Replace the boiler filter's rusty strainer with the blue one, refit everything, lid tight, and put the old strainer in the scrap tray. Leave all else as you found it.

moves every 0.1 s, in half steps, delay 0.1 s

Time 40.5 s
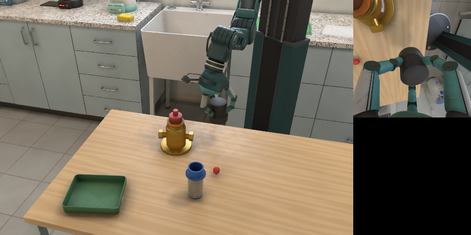C534 R531657492518597516571476567051t500469650i530517652m469518652e558610554

R500578500t500531485i453477466m548478468
R500564500i453478466m548478468
R498546500i453478466m548478468
R500530500i453477466m548478468
R500516500i453477466m548478468
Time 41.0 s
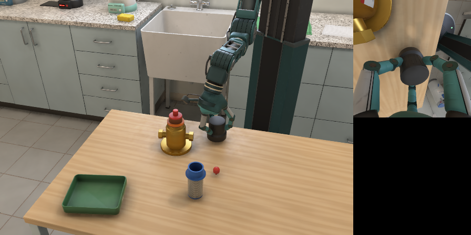C534 R531675492518597516571476566051t500469651i530517652m469518652e559611555

R500506500i453478466m548478468
Ri453478466m548478467
R500504500i453478466m548478467
Ri452477465m549477467
Rt500517494i472487487m528487488
R500504500t500499500i499500500m501500500
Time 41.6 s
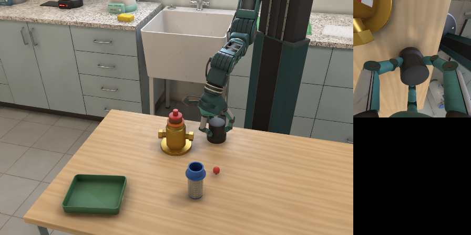C534 R531676492517597515571477567051t500469650i530517652m469518652e559611556

Ri501500500m499500500
Rt500498500i501500500m499500500
Rt500498500i501500500m499500500
Rt500498500i501501500m499501500
Rt500491501i506504500m495503500
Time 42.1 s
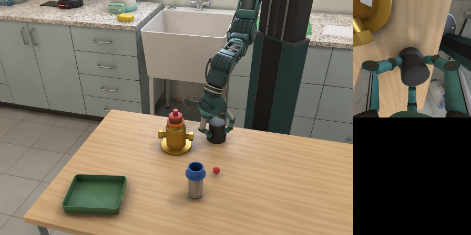C534 R531677492518597516571476567057t500466651i532519652m466519652e559611555

Ri507504500m494503500
Rt500493501i505503500m496502500
Rt500497501
hold
hold
R500488500t500499500
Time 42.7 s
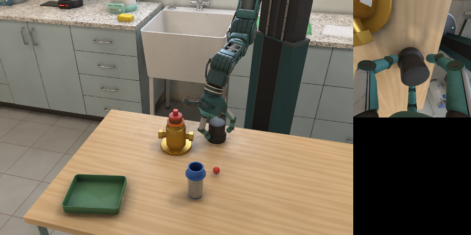C534 R531677492518597516571476567072t500456652i538522652m462522652e559611555

R500472500
R500452502
R500434502
R500422500
R500418500
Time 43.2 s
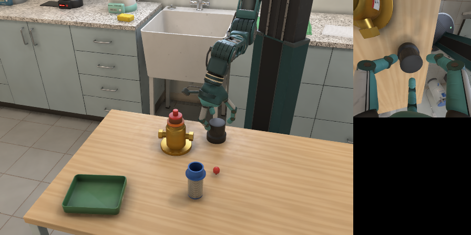C534 R531665492518597515571477567072t500455652i538522652m462522652e559611556

R498420498
R494422499500502500500
R478434494499504504500
R453452487495508507500
R429470481494512509500
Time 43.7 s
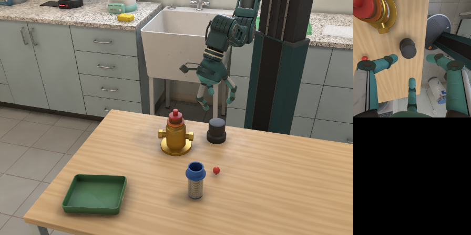C534 R528645491516598514573479565072t500455652i538522652m462522652e557609552

R414480476490514512500
R407484473488514514500
R405486473489516516500
R416492475490514514500
R433504480492512512500
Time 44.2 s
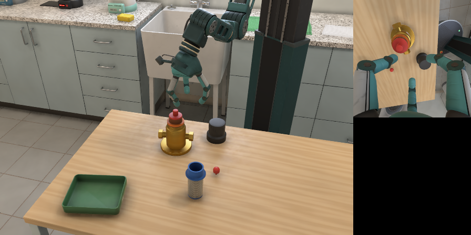C534 R504640484505600504583494556072t500455652i538522652m462522652e548602547

R455516488494508509500
R477524494
R493520497
R500510500
hold
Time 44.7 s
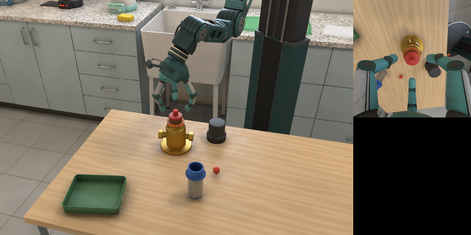C534 R495644482501600500585499552072t500455652i538522652m462522652e545600546

hold
hold
R500516500
R500530500
R500540500
R500540500
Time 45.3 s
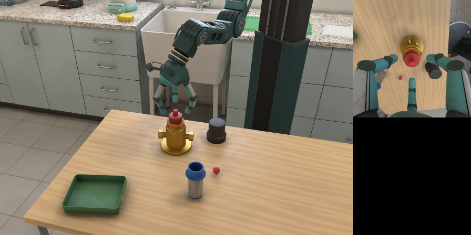C534 R495647482501600500585499552072t500455652i538522652m462522652e545600546

R500542500
R500540500
R500536500
R500528502
R500516500
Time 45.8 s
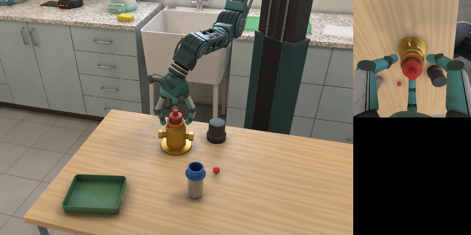C534 R495657482501600500585499552072t500455652i538522652m462522652e545601547

R500506500
hold
hold
Rt500505500i495497500m505497500
Rt500511500i491495500m509495500
Rt500503500i496498500m504498500
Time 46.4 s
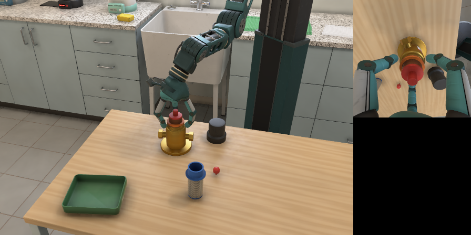C534 R495660482500600500585500552068t500458652i537521652m463521652e546601547

Rt500501500
Rt500503500i497498500m503498500
Ri496498499m504498499
Rt500501500i499499500m501499500
Rt500501500i499500500m501499500
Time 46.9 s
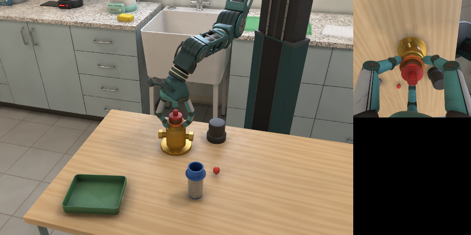C534 R495660482500600500585500552055t500464652i531518652m469518652e546601547

Rt500504499i495497499m505497499
Rt500508498i490494497m510494497
Rt500509498i489493497m511493497
hold
R500492500t500508498
R500480500
R500472500
R500468500
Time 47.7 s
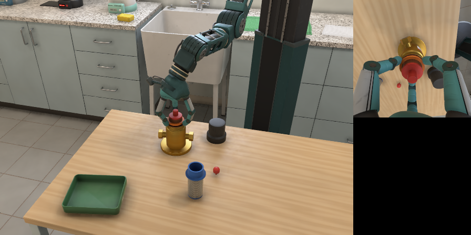C534 R495659482500600500585500552052t500465652i529517652m470517652e546601547

R500466500
R500464500
R500462500
R500462500
R500470500
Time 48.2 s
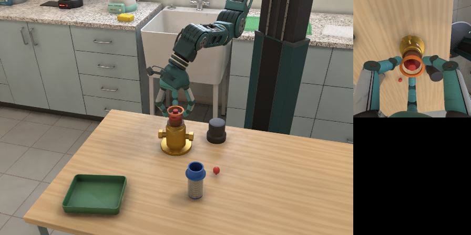C534 R495649482500600500585500552052t500465652i529517652m470517652e545601546

hold
R498496500
hold
hold
R513494495498498500500
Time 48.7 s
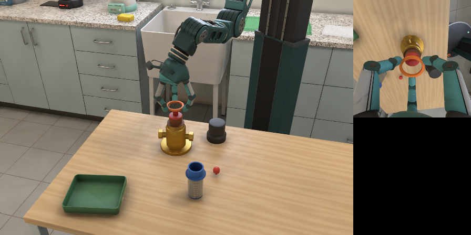C534 R495645482500600500585500552052t500465652i529517652m470517652e545600546

R530490486494494503500
R556496473491488504500
R579506465487482507500
R594512458483480507500
R597512455481478508500
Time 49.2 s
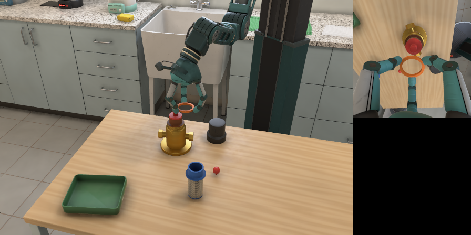C534 R506644477498600493580506559052t500465652i529517652m470517652e551604548

R599512453483478505500
R597512453483478505500
R597512453483478507500
R597512455483478507500
R591510456483480505500
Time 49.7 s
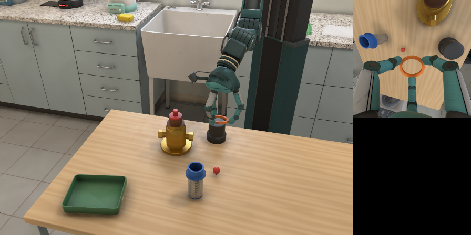C534 R529647465494597478568520571052t500465652i529517652m470517652e564610552

R580512462485482505500
R554516474489488504500
R528522487494492501500
R509516496
hold
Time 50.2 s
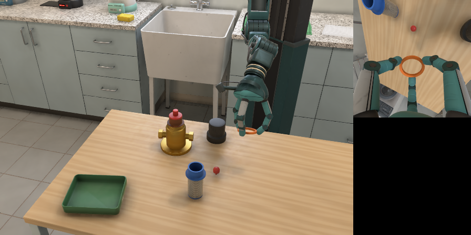C534 R550651455493594465554533577052t500465652i529517652m470517652e571612554

hold
hold
B503500500
B514500500
B528500500
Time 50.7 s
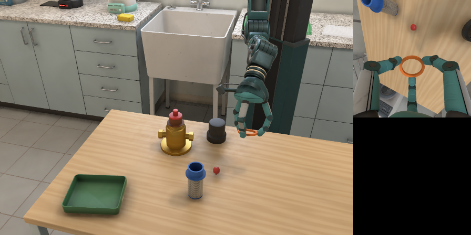C534 R550652455494593465554533577052t500465652i529517652m470517652e571612554

Rm510493497 B542500499
B553500499
B559500499
Rm510493497 B560500500
Rm510493497 B558500500
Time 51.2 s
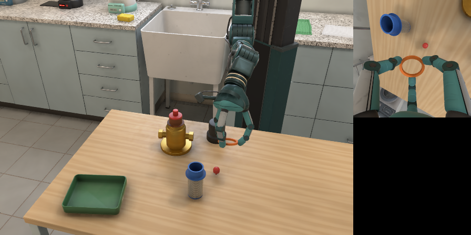C534 R531652441494594465554532577052t500465652i529517652m470517652e552612540

Rm510493497 B551500500
Rm510493497 B541500500
Rm510493497 B528500500
Rm510493497 B514500500
Rm510493497
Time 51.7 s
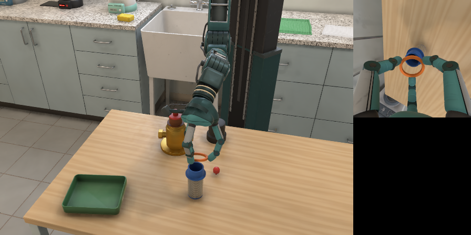C534 R511653427494594465555532577052t500465652i529517652m470517652e532612526

Rm510493497
Rm510493497
Rm510493497
Rm510493497
Rm510493497
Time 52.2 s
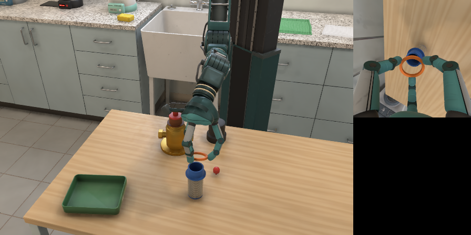C534 R511652427494593465554533577052t500465652i529517652m470517652e531612526

Rm510493497
Rm510492497
Rm510492496
Rm510492496
R498512498m510492497
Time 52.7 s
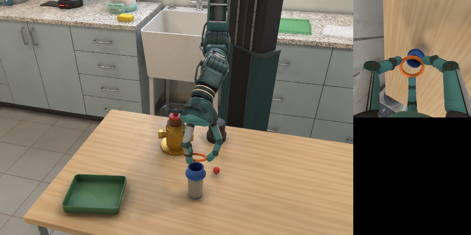C534 R510652427494593465554532577052t500465652i529517652m470517652e531612526

R499528496m509493497
R499530496m509493497
R501520496m509492497
R499512496504500499500m509492497
R499508494508500499500m509492497
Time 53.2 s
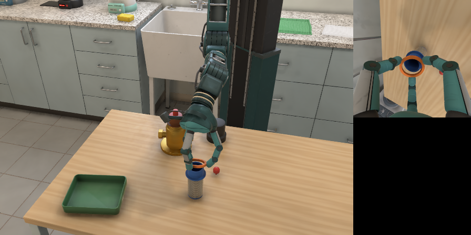C534 R510657426494594465554532577052t500465652i529517652m470517652e531612525

R499506492514500497500m509492497
R498506490522500496500m509492497
R499506492526500495500m509492497
R499506494526500495500m509492497
R500506498520500496500m509492497
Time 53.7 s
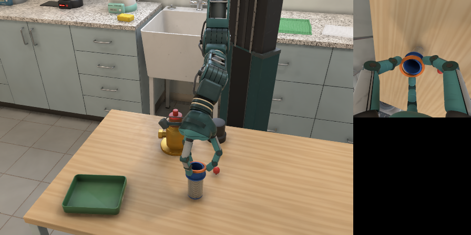C534 R510660424497598480555519581052t500465652i529517652m470517652e530606516

R500506500512500498500m509492497
R498504502506500499500m509492497
Rm509492497
Rm509492497
Rm509492497
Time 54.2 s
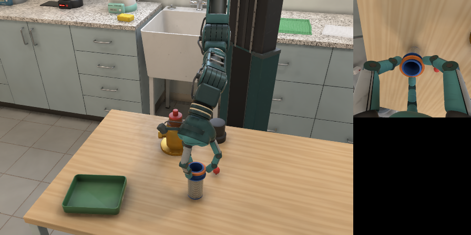C534 R510661425499600490555509583052t500465652i529517652m470517652e529601510

Rm509492497
Rm509492497
R502500500m509492497
R502500498m509492497
Rm509492497
Rm509492497
Rm509492497
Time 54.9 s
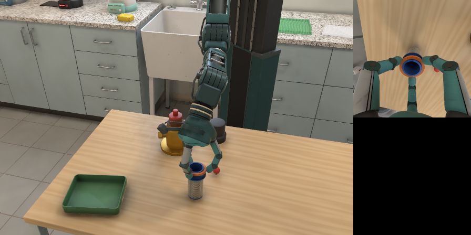C534 R510661424499600490555509583052t500465652i529517652m470517652e529601510

Rm509492497
R500504500m509492497
R498516500m509492497
R498520500m509492497
Rm509492497
R500502500m509492496
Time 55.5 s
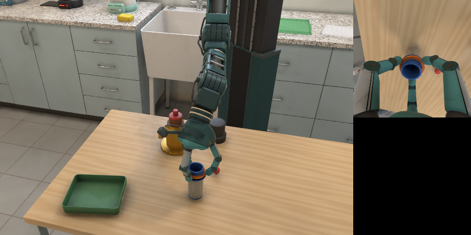C534 R510664424499600490555509583052t500465652i529517652m470517652e529600510

Rm509492496
Ri491495497m509492496
Rt500505498i494497498m505495498
Rt500501500i499499500m501499500
R500502500t500499500i501500500m499500500
Rt500498500i501501500m499501500
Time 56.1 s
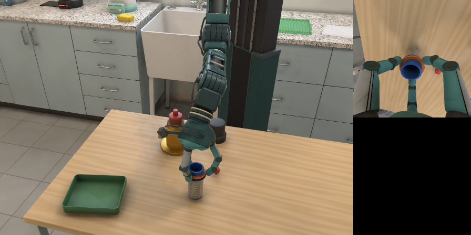C534 R510664424499600490555509583053t500465652i530517652m470518652e529600510

Rt500498500i502501500m498501500
Rt500498500i502501500m498501500
Rt500496500i504502500m496502500
hold
Ri503502500
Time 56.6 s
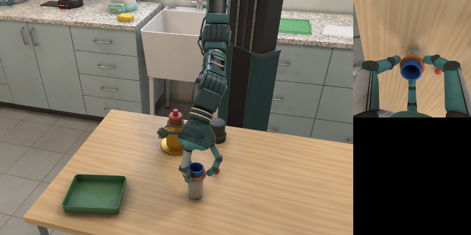C534 R510664424499600490555509583060t500461652i533519652m467519652e529600510

hold
hold
R500498500
R500490500
R500476500
R500458502
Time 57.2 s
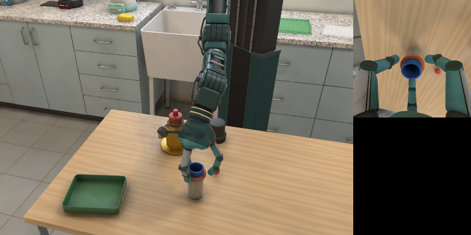C534 R510663424499599490555509583065t500459652i536521652m465520652e529601510

R500442508
R494440522500502502500
R487452549500506502500
R482466575499510504500
R478476590497512505500
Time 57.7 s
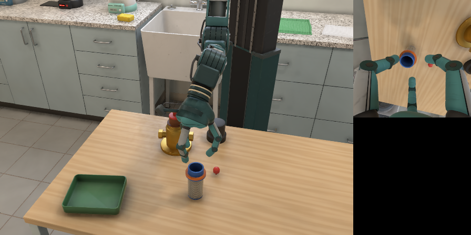C534 R508649431497599489558510581065t500459652i536521652m465520652e529604514

R477478596497514505500
R476480598499514504500
R475482596499514506500
R477482594499512506500
R475482596499514506500
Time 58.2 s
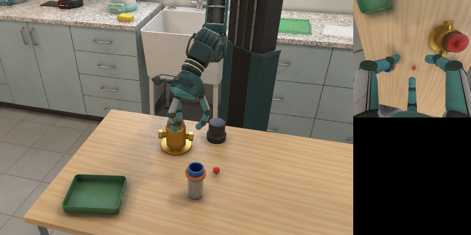C534 R502644454492599487566515574065t500459652i536521652m465520652e530616534

R476480598499514506500
R479486592499512504500
R482498575499510504500
R485510552499508504500
R493520526500504502500
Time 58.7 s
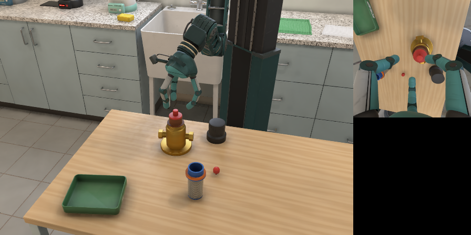C534 R496640480485598486573521565065t500459652i536521652m465520652e532621552

R498524509
hold
R500504500
hold
hold
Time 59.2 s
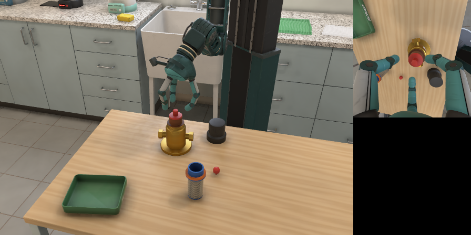C534 R496644482484598486573521565065t500459652i536521652m465520652e534622557

R500510502t500504500i496498500m503498500
R500520502t500510500i492495500m508495500
R500524502t500512500i490494500m510494500
R500522500t500511500i490494500m510494500
R500522500t500505498i493496498m506497498
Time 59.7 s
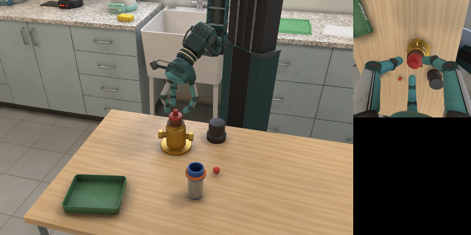C534 R496648482484598486573521565047t500469652i528516652m472516652e534622559

R500520500t500519492i477487489m522487489
R500512500t500501501i499499501m502499501
Rt500510497i487493495m512493495
Rt500491504i510506505m490506506
Rt500494502i507504503m493504503
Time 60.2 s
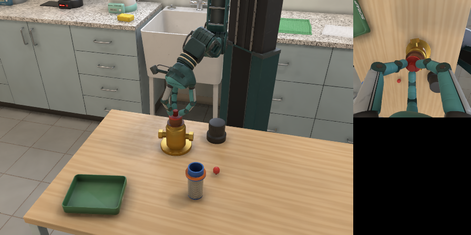C534 R496651482484598486573521565018t500481650i514508649m486508648e534623560

Ri510506504m491505504
Rt500503501i498499501m502499501
Rt500510500i491495500m509495500
Rt500507497i490494496m509495496
Rt500508496i488493494m512493494
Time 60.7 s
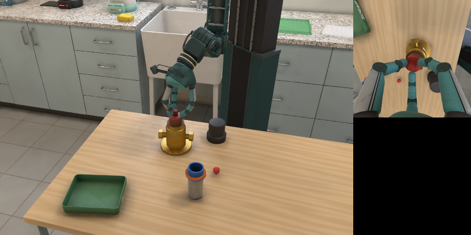C534 R496651482484598486573521565027t500481652i520511653m480512653e534623560

Rt500500498i494497496m506497496
Rt500504500i495497499m505497499
R500492500t500504500i495497499m505497499
R500474502t500506499i494496498m506496498
R500452500t500506497i493496496m508495496
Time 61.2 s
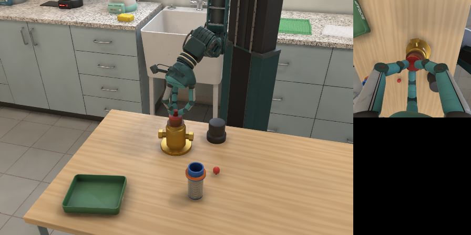C534 R496650482484598486573521565014t500484651i513507651m487508650e534623560

R500428500t500508497i491495496m509495496
R500414500i490494495m510494495
R502412500t500509496i489494494m511494494
R502418491i488493493m512493493
R507434472500498500500t500510495i487492493m513492493
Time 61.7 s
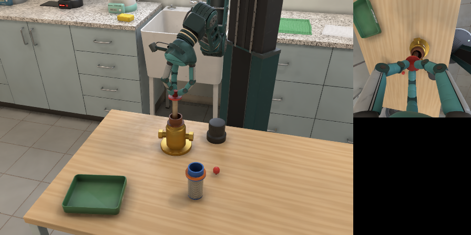C534 R496630482484598486573521565013t500484651i512507651m487507651e532621551

R513454449500494500500t500511494i486492492m514492492
R520480423502490500500t500512494i485492491m515491491
R523496404502486500500
R525502396500486500500t500513493i484490489m517490489
R525502396498486500500t500514493i483490489m518490489
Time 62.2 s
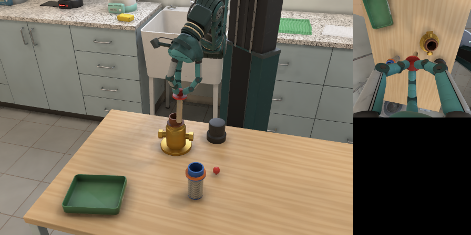C534 R500622463485598486568520571012t500485651i512507651m487507651e530616533

R525502396498486500500t500515492i482489488m519489488
R525500396498486500500
R527500395498486498500t500516491i480488487m520488487
R524504402498486498500t500517491i479488486m521488486
R521512415498488500500t500518490i478487485m522487485
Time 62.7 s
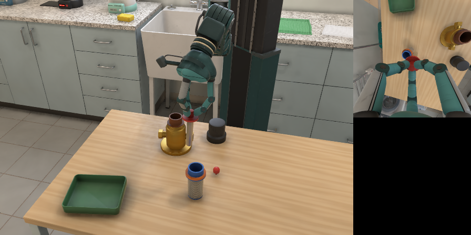C534 R507623436488598484559520579012t500485651i512507650m488507650e531606516

R517520438498492500500t500519489i478487484m523487484
R510526466i477487483m524486483
R502526487496498501500t500520488i476486482m525486482
R500514498
Rt500521487i474485480m526485480
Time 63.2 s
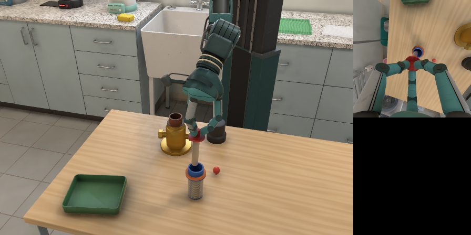C534 R510629424488598483554521581012t500485651i512507650m488507650e532600509

Rt500522486m527484479
Rt500523486i473484478m528484478
R500506502502500498500
R499520504503500495500t500524485i471483477m529483476
R497538507503500493500i471483476m530483475
